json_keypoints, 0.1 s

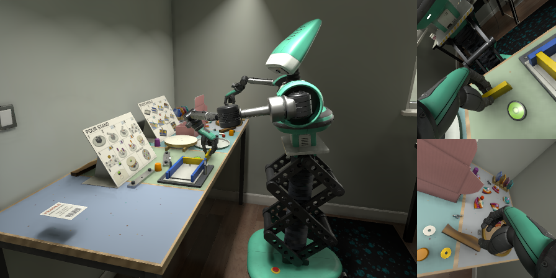R 405 -606 173, -1 0 -100, 86 -50 -1, 22, tips 15 28 124, 24 65 126, 6 66 126, -10 40 66, -21 39 60. L 466 -4 35, 1 0 -100, 100 -7 2, 8, tips 15 -35 125, 24 -58 126, 7 -57 126, -10 -40 65, -21 -39 59. Base. Camera 242 1416 546, 15 -95 -29, -99 -16 0
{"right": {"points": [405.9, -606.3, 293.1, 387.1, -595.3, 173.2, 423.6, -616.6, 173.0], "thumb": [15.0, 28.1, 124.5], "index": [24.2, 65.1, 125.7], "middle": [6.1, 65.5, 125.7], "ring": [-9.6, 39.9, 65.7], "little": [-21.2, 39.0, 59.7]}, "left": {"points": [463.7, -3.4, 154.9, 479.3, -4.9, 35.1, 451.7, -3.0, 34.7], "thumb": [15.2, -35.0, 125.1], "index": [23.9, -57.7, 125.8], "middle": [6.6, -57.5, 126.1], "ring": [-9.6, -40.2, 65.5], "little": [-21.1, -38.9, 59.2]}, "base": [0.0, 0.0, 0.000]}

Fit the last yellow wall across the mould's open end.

{"right": {"points": [405.9, -606.3, 293.2, 386.9, -595.2, 173.3, 423.8, -616.7, 173.0], "thumb": [15.0, 28.2, 124.5], "index": [24.1, 65.2, 125.7], "middle": [6.0, 65.6, 125.7], "ring": [-9.7, 39.8, 65.6], "little": [-21.0, 39.0, 59.8]}, "left": {"points": [464.0, -3.4, 155.4, 475.7, -4.6, 35.5, 455.7, -3.3, 35.3], "thumb": [17.2, -53.9, 119.2], "index": [22.4, -51.2, 122.9], "middle": [5.9, -49.3, 122.4], "ring": [-9.6, -40.2, 62.6], "little": [-20.5, -38.9, 57.0]}, "base": [-0.1, 0.0, 0.000]}
